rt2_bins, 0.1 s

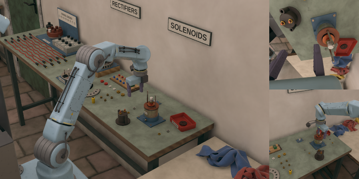R 615 125 176, 0 0 -100, 100 0 0, 64. Camera -399 -1164 1080, 53 70 -48, 79 -61 -1

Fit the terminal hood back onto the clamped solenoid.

0 118 136 115 128 128 128 28
